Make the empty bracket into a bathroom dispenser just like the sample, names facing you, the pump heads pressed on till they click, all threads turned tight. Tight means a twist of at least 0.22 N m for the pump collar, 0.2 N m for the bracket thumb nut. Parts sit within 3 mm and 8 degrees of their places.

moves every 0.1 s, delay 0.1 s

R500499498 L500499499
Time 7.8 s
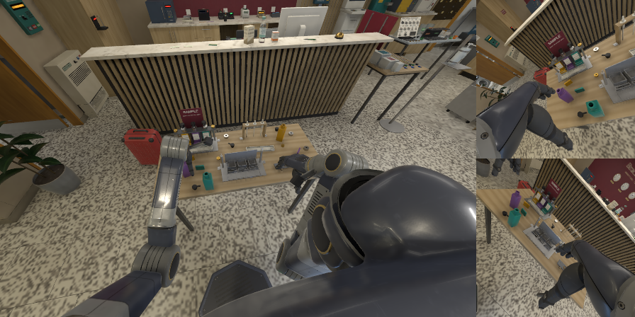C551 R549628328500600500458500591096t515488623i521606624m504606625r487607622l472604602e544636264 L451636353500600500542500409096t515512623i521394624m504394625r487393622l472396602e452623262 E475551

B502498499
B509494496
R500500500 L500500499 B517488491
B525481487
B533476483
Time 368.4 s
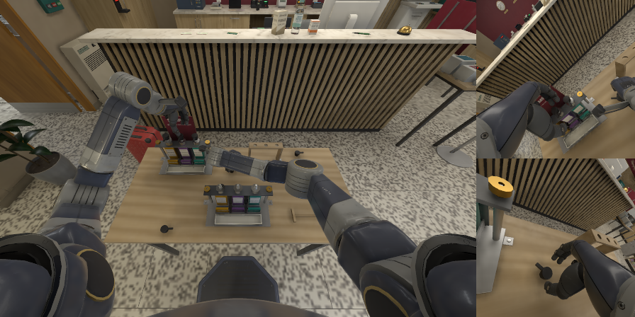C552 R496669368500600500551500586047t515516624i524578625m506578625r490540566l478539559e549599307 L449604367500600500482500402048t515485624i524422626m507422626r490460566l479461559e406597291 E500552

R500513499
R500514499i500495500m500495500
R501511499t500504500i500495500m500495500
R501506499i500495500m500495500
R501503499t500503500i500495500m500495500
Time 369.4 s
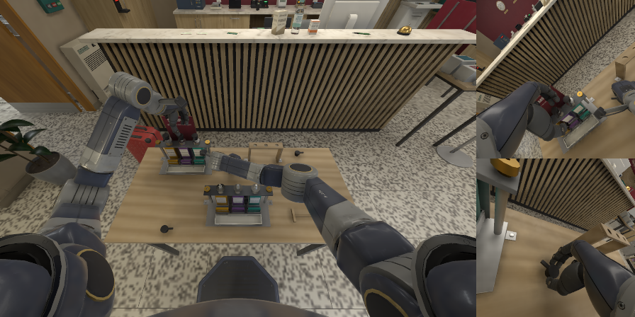C552 R495676368500600500551500586024t515525625i524564626m506564626r490540566l478539559e546601305 L449604367500600500482500402048t515485624i524422626m507422626r490460566l479461559e406597291 E500552

Rt502518495i499492497m500494497r500501498l501501498
Rt503529491i498487496m500490495r500500497
Rt503529489i498486495m500488494l501501497
Rt503528490i497485495m500486494r500500497
Rr500500497l500500498
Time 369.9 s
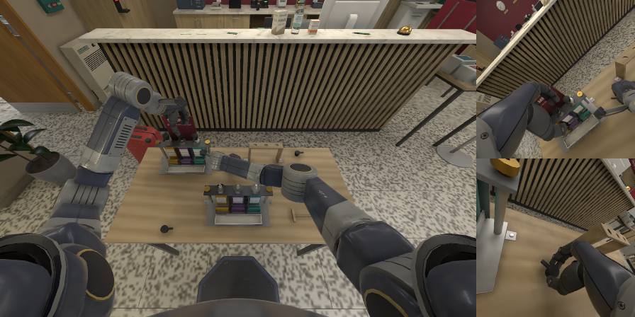C552 R495676368500600500551500586021t516528624i524564625m506564625r490540562l479540556e546601305 L449604367500600500482500402048t515485624i524422626m507422626r490460566l479461559e406597291 E500552

R501497499m499486494l500500498
R501487498r500500497l500500498e504494505
R502474497500497500500e512490508
R502461493500491500500r500501497l500501498e525489508
R503452488500484500500e535488508
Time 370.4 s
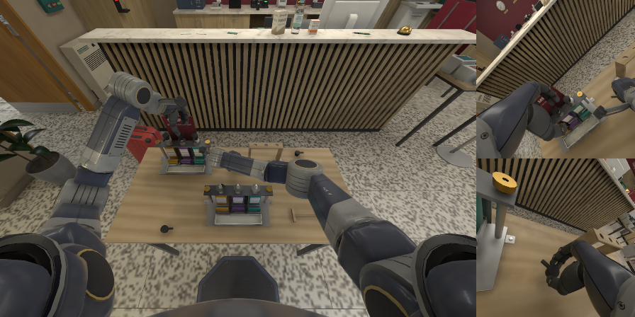C552 R495666366500600500545500589021t516528624i523564625m506564625r490540559l479540554e553598307 L449604367500600500482500402048t515485624i524422626m507422626r490460566l479461559e406597291 E500552

R505449482500475500500e544487506
R506451477500468500500r499501499l500501498e548485502
R506458474500464500500e548485498
R506465474499462500500e545485495
R506470474499462500500r500501499e542485492
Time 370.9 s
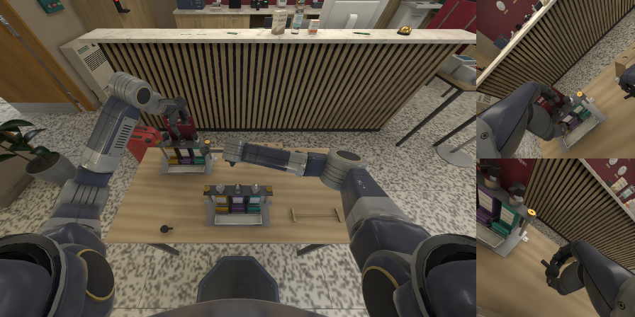C552 R498641355500600500487500599021t516528624i523564625m506564625r490542557l478542551e578590308 L449604367500600500482500402048t515485624i524422626m507422626r490460566l479461559e406597291 E500552

R505474474500462500500e538485490
R505478473500462500500e534485489
R505480473499462500500e531484489
R505483474499461501500e526484490
R505486474500461501500
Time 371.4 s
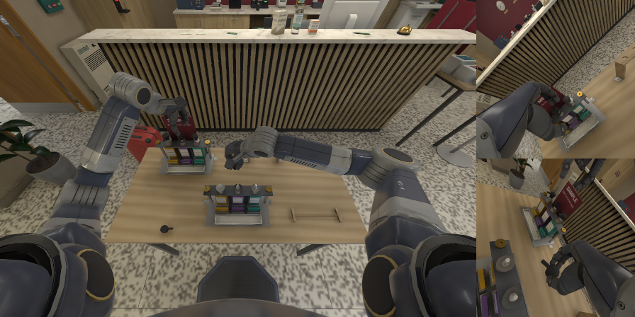C552 R501630341501600500425500566021t516528624i523564625m506564625r490542556l478542551e596581302 L449604368500600500482500402048t515485624i524422626m507422626r490460566l479461559e405597291 E500552

R505488474500462501500
R505490475499462501500
R505496475499462500500
R504501476500464500500
R503506480500472501500
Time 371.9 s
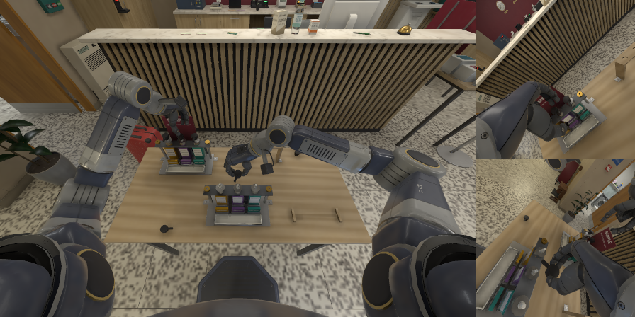C552 R503627327501600501400501501021t516528624i523564625m506564625r490542556l478542551e600581299 L449604368500600500482500402048t515485624i524422626m507422626r490460566l479461559e405597291 E500552

R502510487499482501500e496507500
R501509494499491500500
R501505498
hold
hold
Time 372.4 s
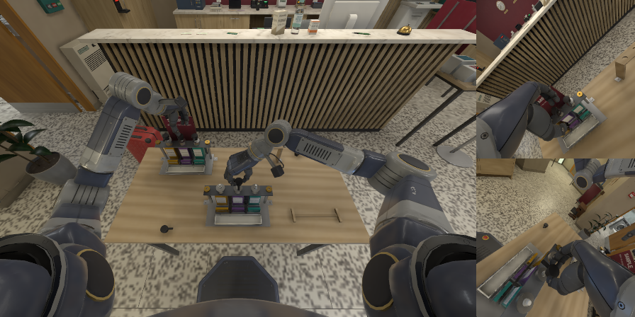C552 R504630324500600500401500483021t516528624i523564625m506564625r490542556l478542551e599584299 L449604368500600500482500402048t515485624i524422626m507422626r490460566l479461559e406597291 E500552

Rt501527490
hold
hold
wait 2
R499500499
hold
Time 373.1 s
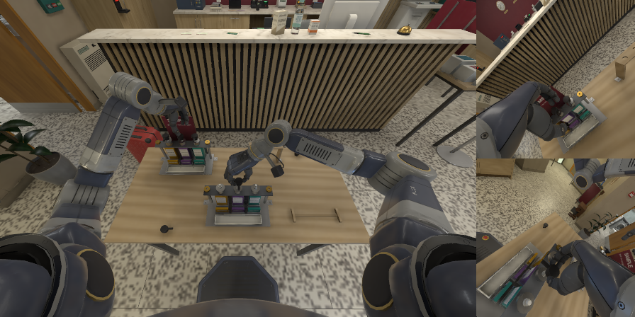C552 R504630324500600500401500483021t515528624i523564625m506564625r490542556l478542551e599584299 L449604368500600500482500402048t515485624i524422626m507422626r490460566l479461559e406597291 E500552

hold
hold
R499502498
R497505498
R498506498
R499506499
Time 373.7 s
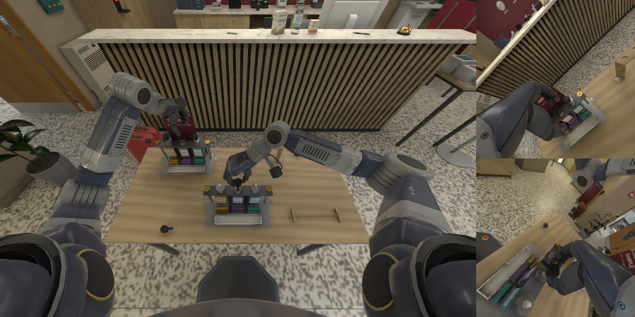C552 R503632323500600500401500483021t515528624i523564625m506564625r490542556l478542551e598585299 L449604368500600500482500402048t515485624i524422626m507422626r490460566l479461559e405597291 E500552

hold
R500502499
R500501499
hold
R500501499t503530489i498484495m500485494
R500503499t504532487i498483494m500484493
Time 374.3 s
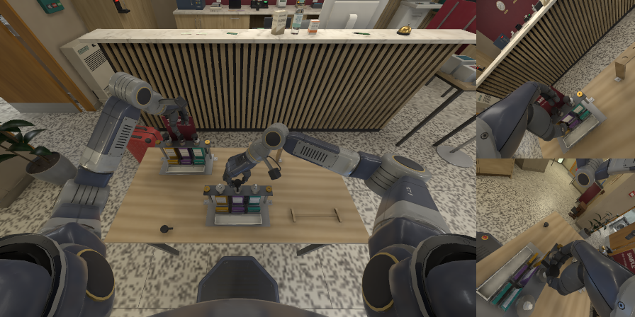C552 R503633324500600500401500484021t515528624i523564625m506564625r490542556l478542551e598585299 L449604368500600500482500402048t515485624i524422626m507422626r490460566l479461559e405597291 E500552

R500505499
R500508499
R500508499
R501509498
R500511498
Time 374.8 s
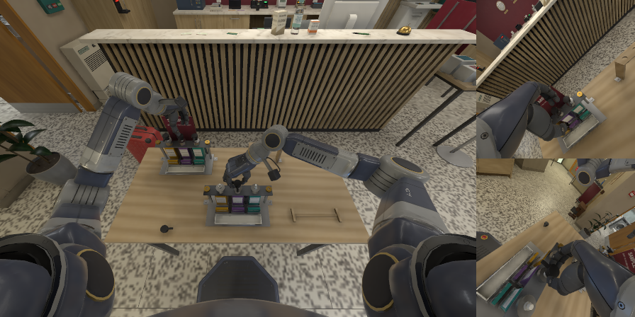C552 R503635324499600500401499484020t515528624i524563625m506564625r490542556l478542551e598587299 L449604368500600500482500402048t515485624i524422626m507422626r490460566l479461559e405597292 E500552

R500511499
R501508499
hold
hold
R500503499
R501499499
